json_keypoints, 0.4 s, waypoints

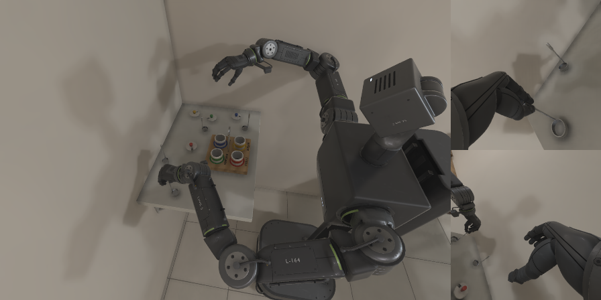R 502 -322 351, 54 25 -80, 58 58 57, 67, tips 13 0 105, 18 79 105, 3 79 105, -10 79 103, -23 79 90. L 668 -7 97, 31 0 -95, -90 32 -29, 2, tips 12 -30 104, 17 -43 106, 3 -46 105, -10 -40 102, -23 -42 92. Camera 387 398 804, 9 -64 -77, -99 -15 1
{"right": {"points": [436.5, -351.8, 447.4, 476.7, -347.2, 326.4, 526.9, -297.1, 376.0], "thumb": [12.8, -0.4, 104.5], "index": [17.8, 78.7, 105.3], "middle": [3.2, 78.8, 105.3], "ring": [-10.5, 79.0, 102.5], "little": [-22.8, 79.4, 89.9]}, "left": {"points": [631.5, -6.5, 210.8, 658.3, -3.0, 93.4, 678.2, -10.1, 99.8], "thumb": [12.3, -29.7, 104.3], "index": [17.3, -43.0, 105.7], "middle": [3.3, -45.8, 104.9], "ring": [-10.3, -39.9, 101.9], "little": [-22.8, -42.0, 91.8]}}

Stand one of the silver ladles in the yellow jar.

{"right": {"points": [436.6, -352.0, 447.3, 476.9, -347.3, 326.4, 526.9, -297.3, 375.9], "index": [17.8, 79.3, 105.3], "middle": [3.2, 79.1, 105.3], "ring": [-10.4, 79.0, 102.3]}, "left": {"points": [630.8, -6.4, 218.8, 658.5, -3.3, 101.7, 676.5, -9.7, 107.4], "thumb": [13.5, -34.1, 103.0], "index": [17.4, -45.2, 105.4], "middle": [3.2, -44.4, 104.0], "ring": [-10.3, -39.6, 101.8], "little": [-22.7, -41.7, 91.8]}}
